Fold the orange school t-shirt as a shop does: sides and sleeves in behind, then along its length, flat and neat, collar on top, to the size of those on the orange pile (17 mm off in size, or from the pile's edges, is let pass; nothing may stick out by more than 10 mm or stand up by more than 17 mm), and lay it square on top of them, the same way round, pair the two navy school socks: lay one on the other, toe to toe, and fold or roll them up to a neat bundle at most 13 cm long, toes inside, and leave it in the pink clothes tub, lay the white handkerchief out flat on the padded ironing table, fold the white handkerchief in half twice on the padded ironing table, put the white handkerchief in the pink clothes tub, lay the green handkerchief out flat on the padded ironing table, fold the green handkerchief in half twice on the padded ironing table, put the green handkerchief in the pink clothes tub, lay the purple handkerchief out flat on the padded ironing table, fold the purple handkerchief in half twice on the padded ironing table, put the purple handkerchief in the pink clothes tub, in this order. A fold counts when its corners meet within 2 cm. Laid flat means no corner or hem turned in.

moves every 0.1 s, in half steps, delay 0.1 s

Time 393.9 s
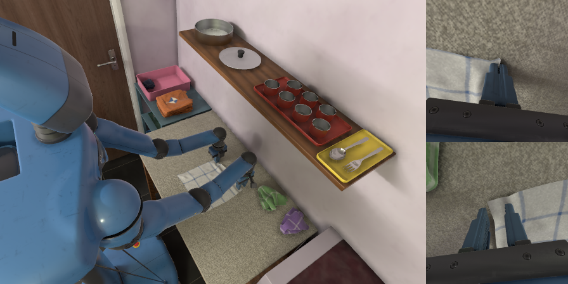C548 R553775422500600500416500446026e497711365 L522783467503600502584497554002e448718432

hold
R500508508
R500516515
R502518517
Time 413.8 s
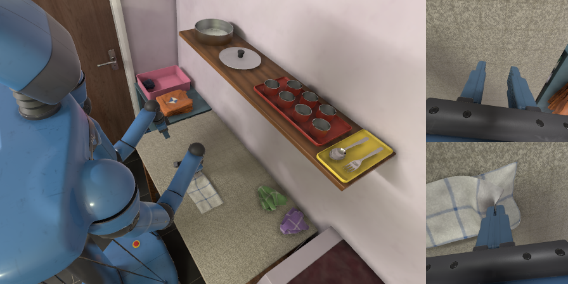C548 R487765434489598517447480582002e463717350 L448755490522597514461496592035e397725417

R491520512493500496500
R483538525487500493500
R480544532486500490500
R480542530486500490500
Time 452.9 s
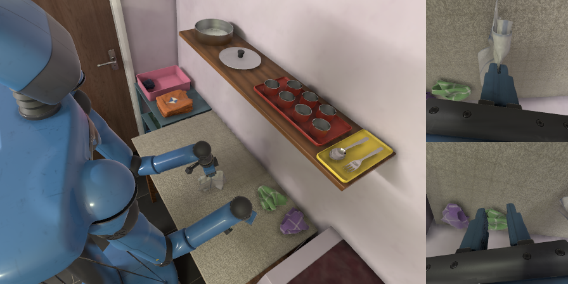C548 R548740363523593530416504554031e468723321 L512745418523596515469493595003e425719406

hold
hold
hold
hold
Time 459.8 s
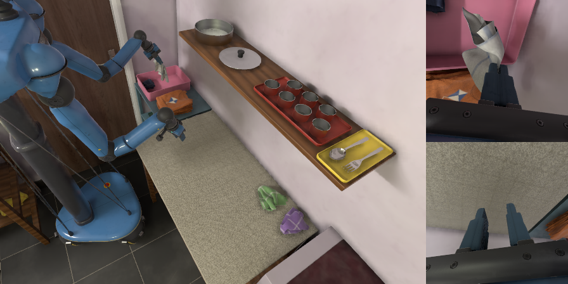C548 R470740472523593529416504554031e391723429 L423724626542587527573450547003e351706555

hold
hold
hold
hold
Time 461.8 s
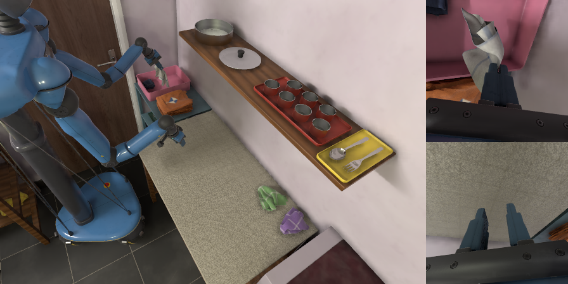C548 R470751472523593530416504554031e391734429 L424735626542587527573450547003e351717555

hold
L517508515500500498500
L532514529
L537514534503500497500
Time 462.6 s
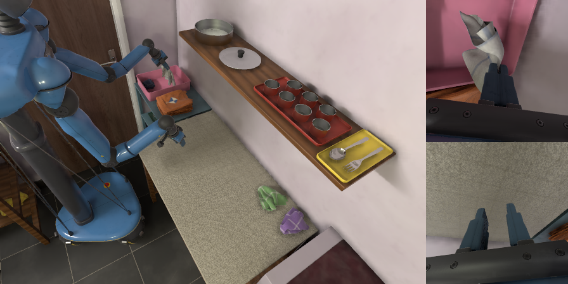C548 R470751472523593530416504554031e390734429 L435740636544585529572447546003e356710561

L537512534503500497500
L538514536503500497500
L538514536503500497500
L539512535503500495500
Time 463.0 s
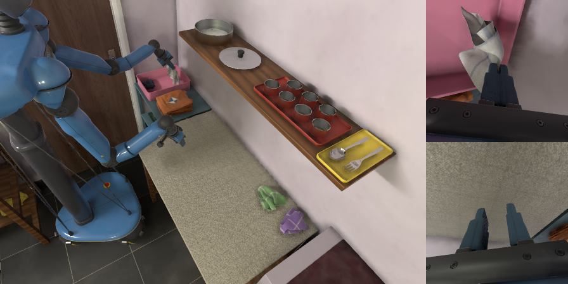C548 R470751472523593530416504554031e390734429 L443744644546584530570445545003e361701567

L535512532
L524518520503500497500
L514526512503500495500
L511530507503500495500
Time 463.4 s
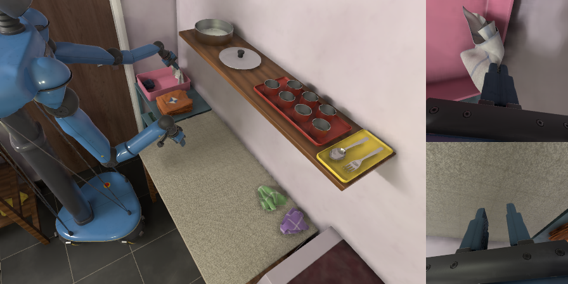C548 R470751472523593530416504554031e390734429 L449748650549582531569442544003e367687573

L505526503503500497500
L497522497
L486516490
L477512486
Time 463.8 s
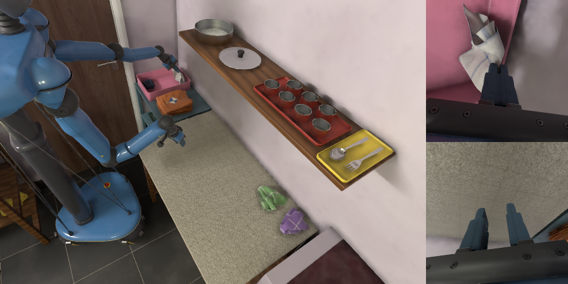C548 R470751472523593530416504554031e390734429 L450754650550580532567440543003e369681575

L471514482
L468516481
L465524477
L465530477
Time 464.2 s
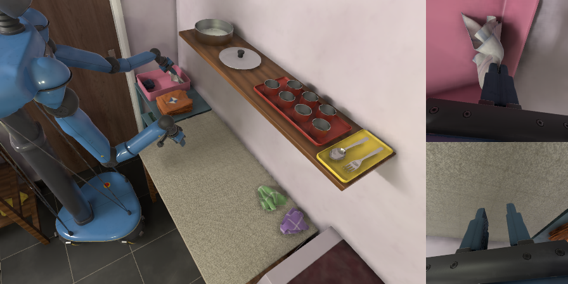C548 R470751472523593530416504554031e390734429 L443757646550580532567440543003e362699568

L465532477
L466532479
L479522486
hold
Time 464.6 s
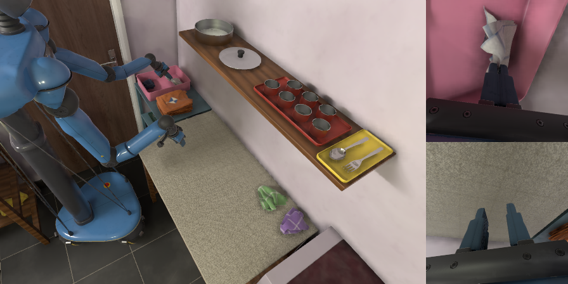C548 R470751472523593530416504554031e390734429 L436764641550580532567440543003e355710562

hold
L500500498
hold
hold
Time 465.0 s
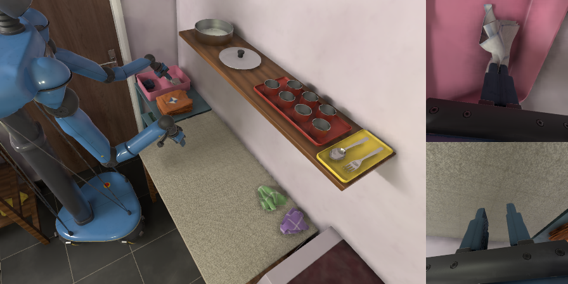C548 R470751472523593530416504554031e390734429 L436765641550580532567440543003e354711561

hold
L485514492
L475530485
L469536482
L471534482
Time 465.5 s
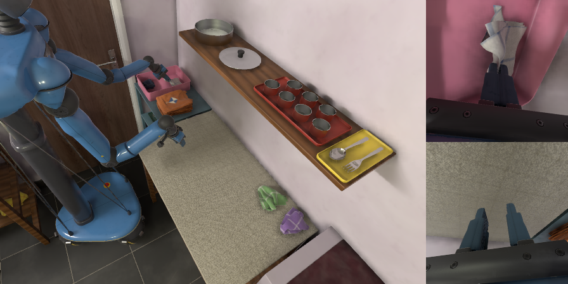C548 R470751472523593530416504554031e390734429 L432769639550580532567440543003e350715558

L477530484
L481526487
L482524489
L484522490
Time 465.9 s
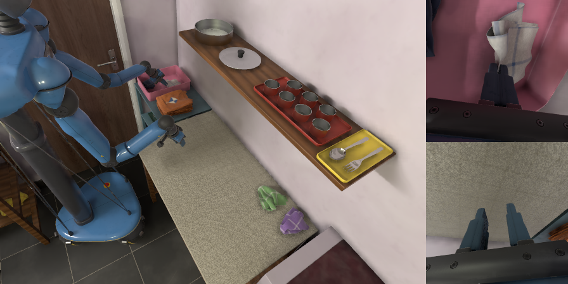C548 R470751472523593530416504554031e390734429 L427775636550580532567440543003e347719555

L489514493
hold
hold
hold
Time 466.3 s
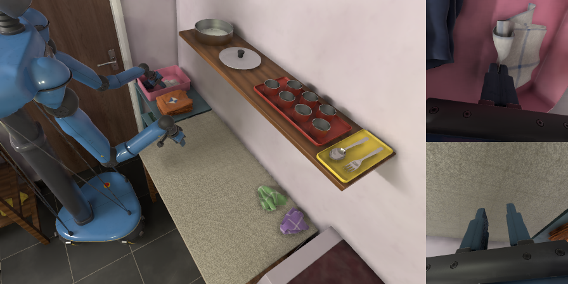C548 R470751472523593530416504554031e390734429 L425778634551580532567440543003e346720554

L500498500500500500507
L499496498500500500515
hold
L499496498500500500516
L493490496
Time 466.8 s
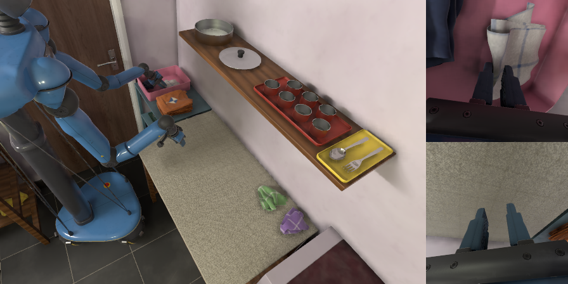C548 R470751472523593530416504554031e390734429 L425777634551580532567440543019e345721553

L487484493
L487480493
L487480493500500500503
L487482493
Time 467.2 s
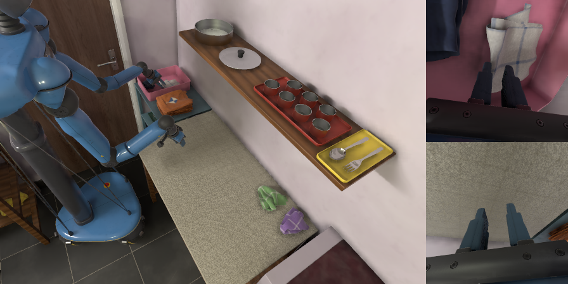C548 R470751472523593530416504554031e390734429 L422774632550580532567440543022e343723551

L490478498500500500503
L494462517496500507500
L498446539490500514500
L502438550490500516500
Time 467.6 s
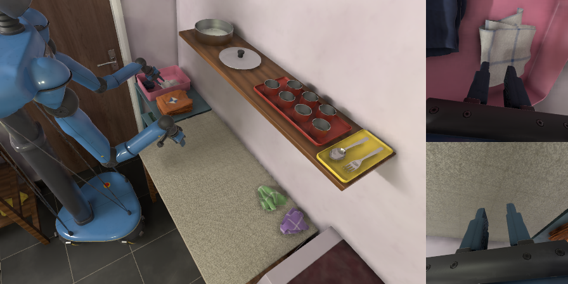C548 R470751471523593530416504554031e390734429 L421767634548582531569443544025e343723552

L500440549490500516505
L500440549490500516500
L501442546490500516500
L499464527493500511500
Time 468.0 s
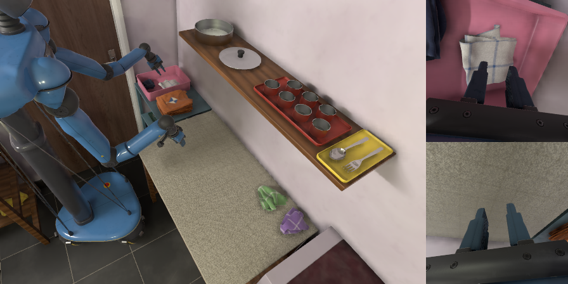C548 R470751472523593530416504554031e390734429 L421754646537590524576456548030e351709566

L500486508
hold
hold
R500500500 L500502498
R500510500e500512500 L500512498e499514498
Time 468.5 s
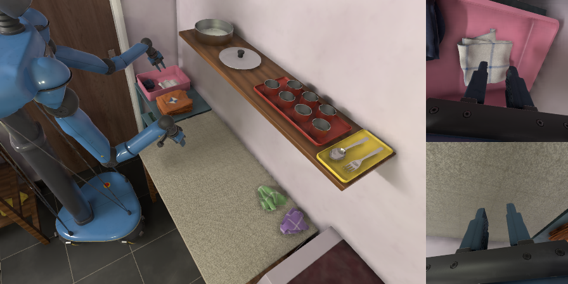C548 R470751472523593530416504554031e390734429 L421751648534591522577460549030e354703570

R500526500e500528500 L500526500e498530500
R500538500e500540500 L500538500e500540500
R500540500e500542500 L500540500e500542500
R500532500e500534500 L500532500e500536500
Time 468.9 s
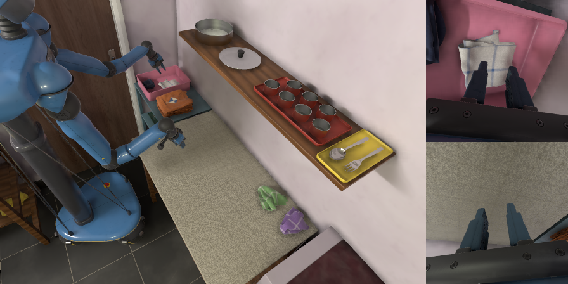C548 R470757472523593530416504554031e390740429 L421756648534591522577459549030e354708570

R500516500e500518500 L498516500e500520500
hold
hold
L500500500
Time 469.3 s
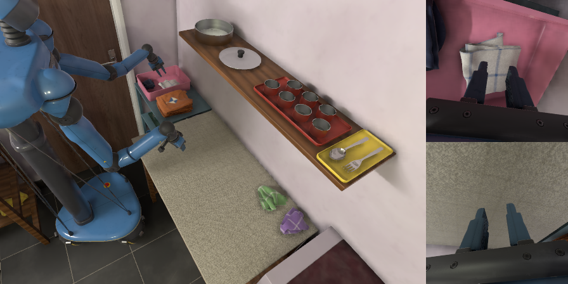C548 R470761472523593530416504554031e391745429 L421761648534591522577459549030e354713570

hold
L500500500500500500503
L501510486496500507500
L504524468489500518504
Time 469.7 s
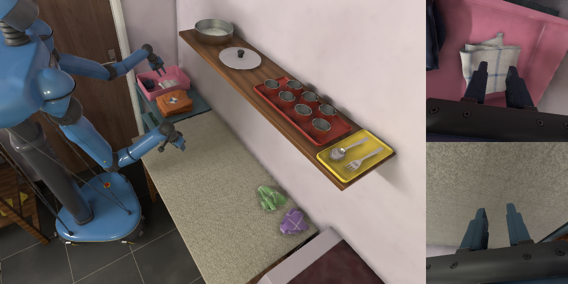C548 R470761472523593530416504554031e391744429 L421761648534591522577459549030e354713570

L506530458486500523500
L509530457484498523500
L507532456484498523500
L506530458485500525500
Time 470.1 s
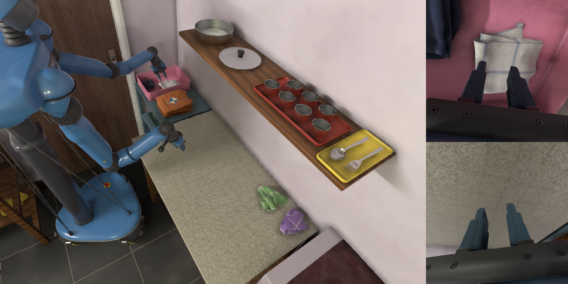C548 R470761472523593530416504554031e391744429 L422767640520597512582477553034e360708571

R498500500 L503518472489500518500
L501504488497500505503
hold
L498500500500500500500
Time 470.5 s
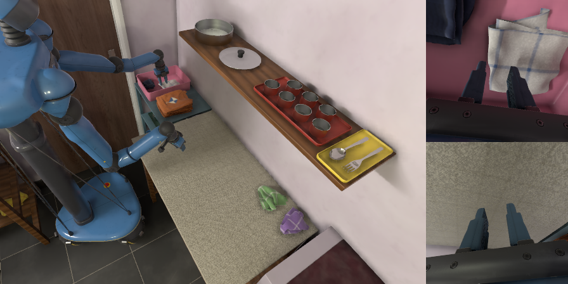C548 R470762472523593530416504554031e390744429 L423772633507600505583491554034e366701572

hold
hold
hold
L502512500500500498500
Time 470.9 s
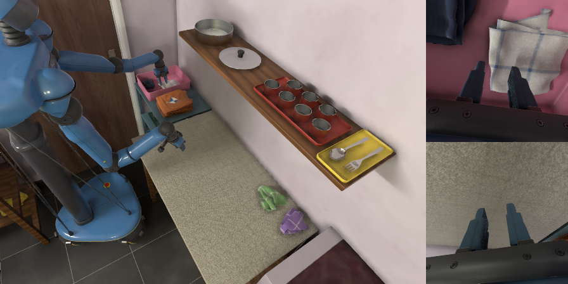C548 R470761472523593530416504554031e390744429 L423772633507600505583491554037e366701572

L502524499503500497500
L502528499503500497500
L502528499503500497500
L502522500
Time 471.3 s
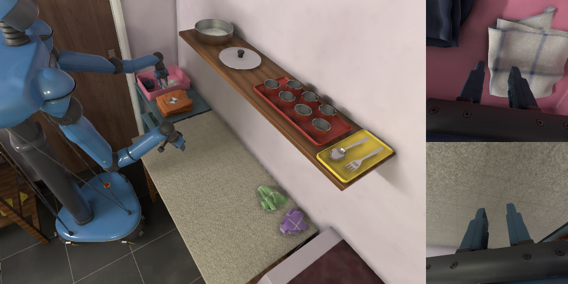C548 R470761472523593530416504554031e390744429 L424777633509599507583489554037e366701571

L500516500
L500512500
L500512500500500500494
L502506500500500498500
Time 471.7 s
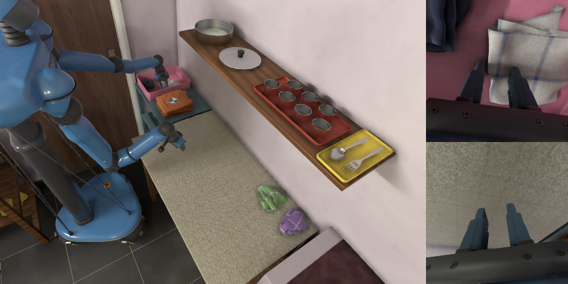C548 R470761472523593530416504554031e390744429 L424780633510599507583488554037e367699572

L504500501500500498489
L503502503500500498500
L503502503501500496484
L503500503
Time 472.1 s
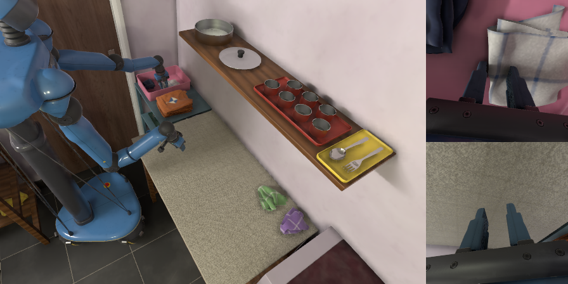C548 R470761472523593530416504554031e390744429 L424781634511599507583487554026e367696573

L503500503502500499494
L505500503
L504500501502500499495
L505500503501500496500
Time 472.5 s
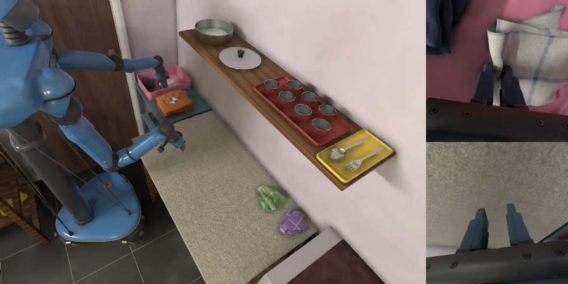C548 R470761472523593530416504554031e390744429 L425781634513599509583485554010e367698573

L503502503501500496497
L503500503
L503502503502500499500
L503502503
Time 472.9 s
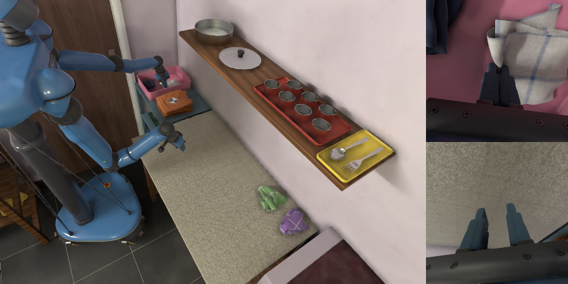C548 R470761472523593530416504554031e390744429 L426781635515598509582482554006e367698573

L504502501500500498500
hold
hold
hold
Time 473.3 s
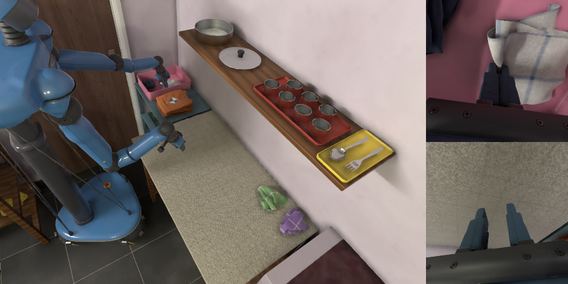C548 R470761472523593530416504554031e390744429 L427781635516598510582481554006e367697573

L501484502502500499500
L505468503503500497500
L505462503501500496495
L507460504501500496500
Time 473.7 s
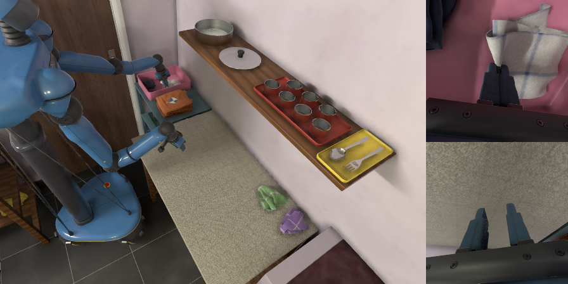C548 R470761472523593530416504554031e390744429 L428777636517598512582479553005e365702571

L509462506503500495500
L511464507503500495500
L513462507503500495500
L514460510503500495500
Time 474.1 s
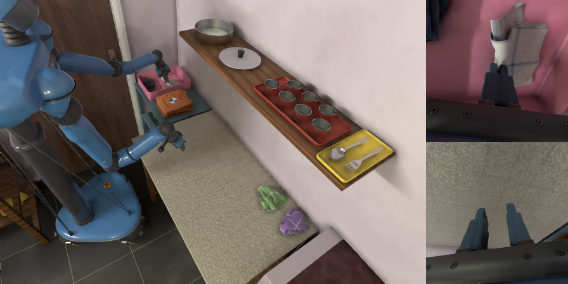C548 R470761472523593530416504554031e390744429 L430769637521597514581475553003e364705570

L513462507503500495500
L511460507503500495500
L505458505
L501454504
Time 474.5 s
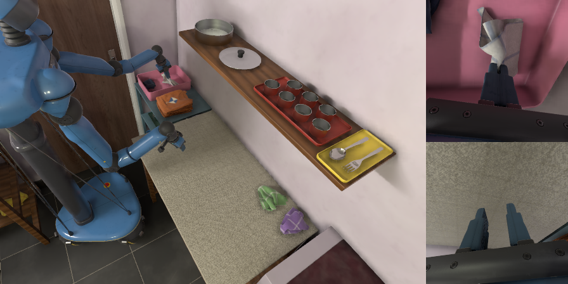C548 R470761472523593530416504554031e390744429 L432760639525596516580471552003e364705570

L499452504500500498500
L497452503
L495452503
L497454503
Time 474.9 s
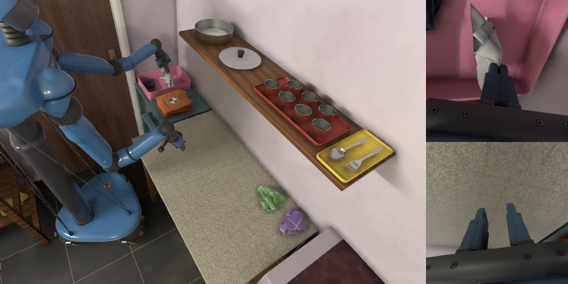C548 R470761472523593530416504554031e390744429 L432749640526595516580470552003e364704571

L500472502500500498500
hold
hold
hold
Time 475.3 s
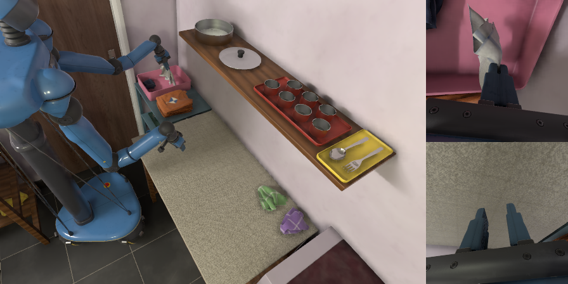C548 R470761472523593530416504554031e390744429 L432744640526595517579469552003e364703571

hold
hold
hold
hold
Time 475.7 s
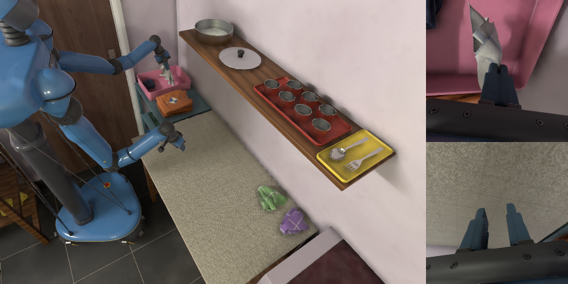C548 R470761472523593530416504554031e390744429 L432744640526595517579469552003e364703571

hold
hold
hold
hold
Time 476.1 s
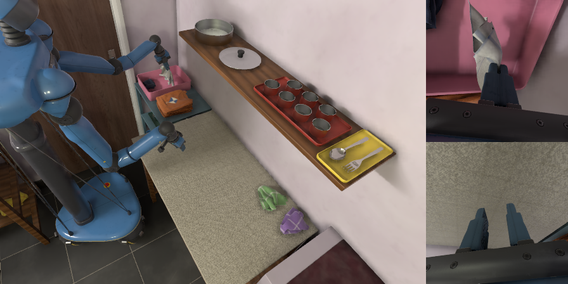C548 R470761472523593530416504554031e390744429 L432744640526595517579469552003e364703571

hold
hold
hold
hold
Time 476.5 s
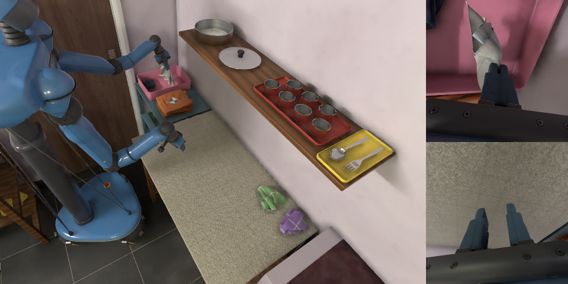C548 R470761472523593530416504554031e390744429 L432744640526595517579469552003e364703571

hold
hold
hold
hold
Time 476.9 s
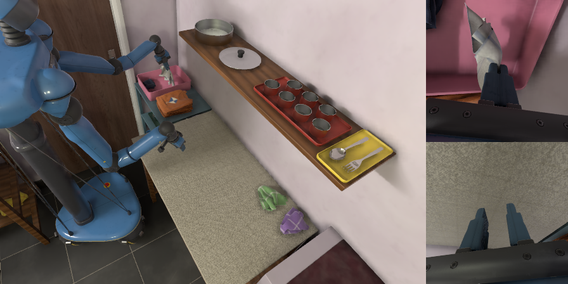C548 R470761472523593530416504554031e390744429 L432744640526595517579469552003e364703571

L498498500493474496500
L498498500486446490500
L500500500484436490500
L500500500482436489500
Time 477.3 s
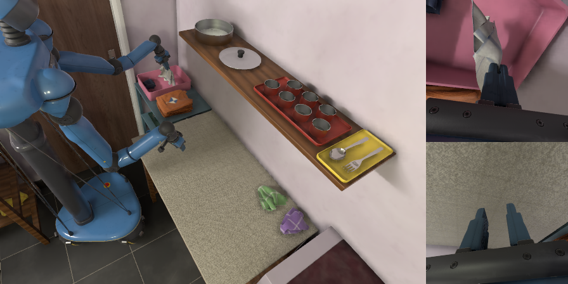C548 R470761472523593530416504554031e390744429 L432745640526595517556471577003e364703571

L500498500482436489500
L500500500482436489500
L500500498483436487500
L500498500483436487500
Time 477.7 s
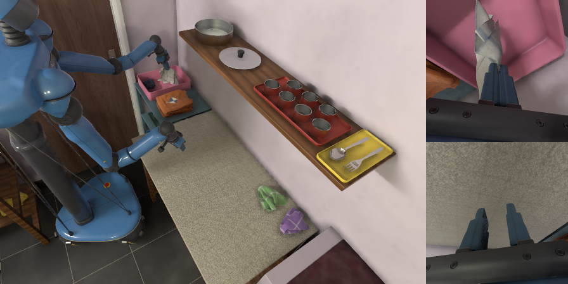C548 R470761472523593530416504554031e390744429 L432745640526595517516479596003e365703571

L498498500482436489500
L498498500482436489500
L500500500482436489500
L500500500482436489500
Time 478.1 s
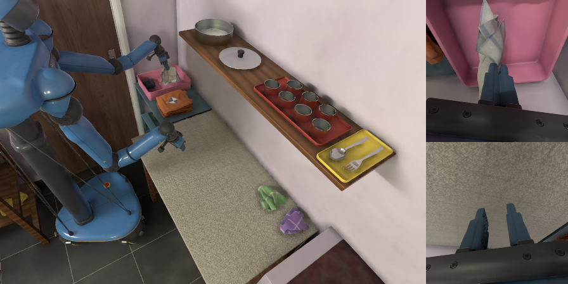C548 R470761472523593530416504554031e390744429 L432744640526595517466493594003e365703571

L500498500483436487500
L500498500485436488500
L500500500482436489500
L500500498482436489500
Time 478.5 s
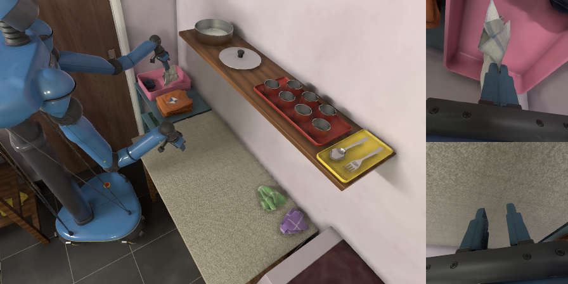C548 R470761472523593530416504554031e390744429 L432744640526595517425509566003e365703571

L498498500482436489500
L498500500482436489500
L500500500483434487500
L500498500483436487500
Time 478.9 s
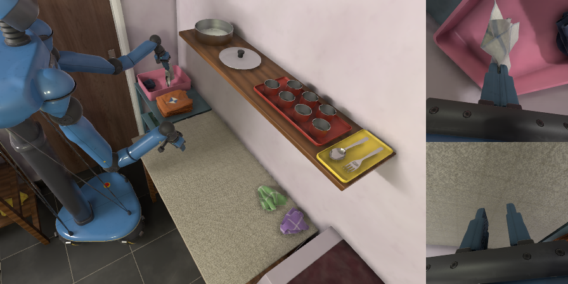C548 R470761472523593530416504554031e390744429 L432745640526595516405522520003e365702571

L500498500482436489500
L500498500482436489500
L500500498484436490500
L500500500484440490500
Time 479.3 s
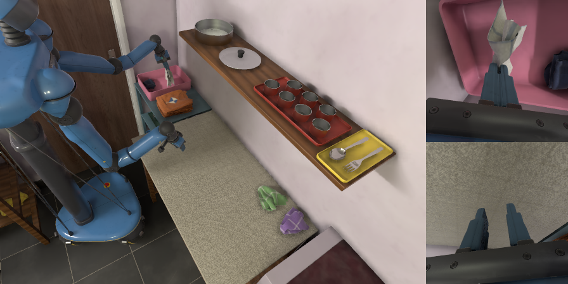C548 R470761472523593530416504554031e390744429 L432744640526595516412530463003e365703571

L500498500489464493500
L498498500497488497500
hold
hold
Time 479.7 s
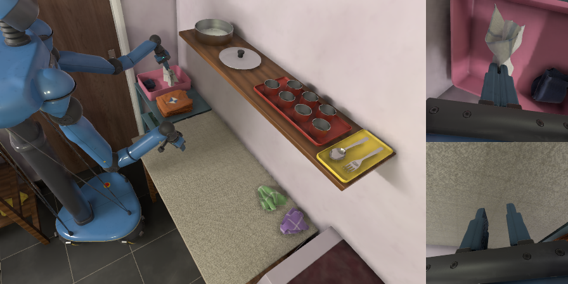C548 R470761472523593530416504554031e390744429 L432744640526595516420531448003e365703571

hold
hold
hold
hold
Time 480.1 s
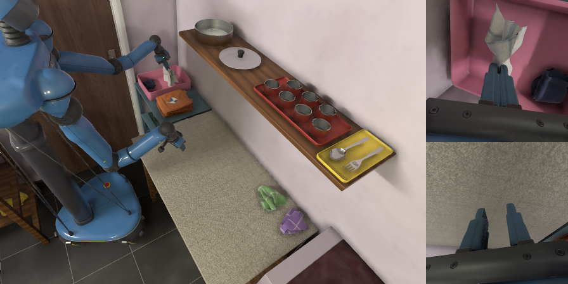C548 R470761472523593530416504554031e390744429 L432744640526595516420531448003e364703571

hold
hold
hold
L515502516506500493500
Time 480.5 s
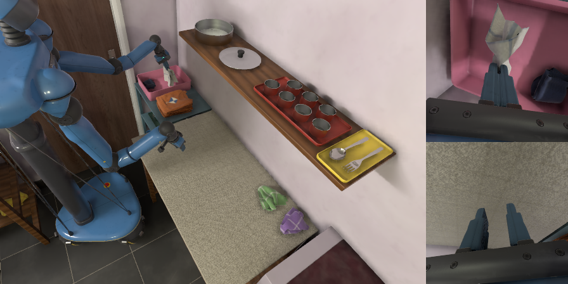C548 R470761472523593530416504554031e390744429 L432744640526595516420531448003e365703571

L529504532510500484500
L534502537511500482500
L534502537511500482500
L534502537513500481500
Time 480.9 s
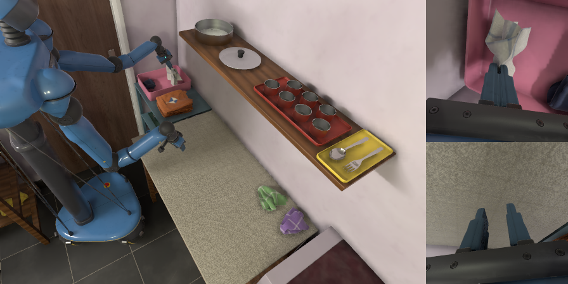C548 R470761472523593530416504554031e390744429 L438745647535591522424542451003e365700573

L532506535513500481500
L527520525510500486500
L519534513507500489500
L499534498
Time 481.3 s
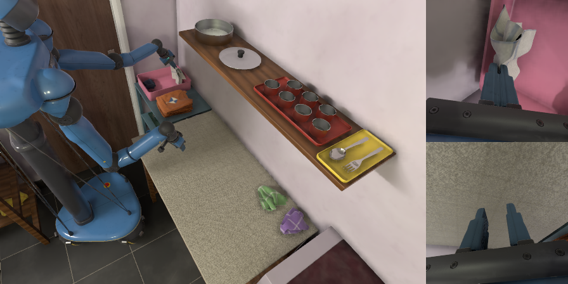C548 R470761472523593530416504554031e390744429 L444749653546584529429554454003e366696575

L477526486
L466520479
L464520479
L466526479
